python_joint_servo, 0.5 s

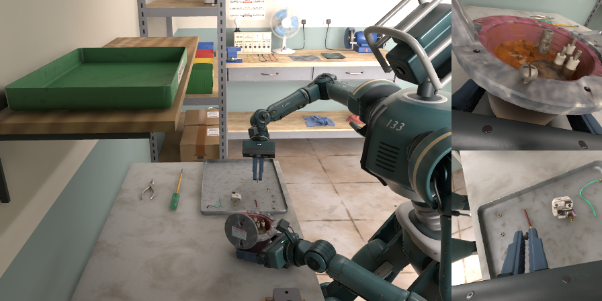R joints 84 81 -100 109 -56 54 -69, 401 -276 78, 11 65 -75, 98 -18 -1, 7. L joints 2 25 -34 116 -154 28 -3, 450 27 22, 70 -65 -29, -68 -74 1, 97. Torso joints 351. Base. Camera 568 956 703, -4 -92 -39, -100 5 -1
right.servo_j([1.463, 1.420, -1.752, 1.905, -0.984, 0.939, -1.205])
right.gripper.move(0.007)
left.servo_j([0.027, 0.442, -0.595, 2.018, -2.689, 0.490, -0.059])
left.gripper.move(0.097)
torso.move(0.351)
base.move(0.000, 0.000, 0.000)

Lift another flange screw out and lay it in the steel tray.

right.servo_j([1.312, 1.394, -1.776, 1.744, -0.792, 0.895, -1.561])
right.gripper.move(0.000)
left.servo_j([0.026, 0.442, -0.595, 2.019, -2.688, 0.487, -0.059])
left.gripper.move(0.087)
